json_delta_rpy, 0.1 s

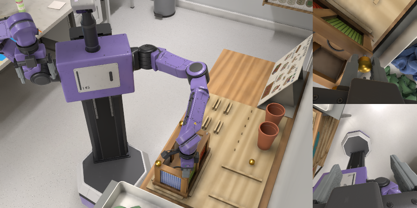R 374 -200 600, 0 0 -100, 0 -100 0, 94. L 608 296 187, 0 0 -100, 97 -22 0, 26. Base. Camera 1416 23 1454, -68 13 -72, 20 98 -1

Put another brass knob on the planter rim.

{"left": {"position": {"x": -0.4, "y": -0.2, "z": -0.3}, "grip": 0.01}}
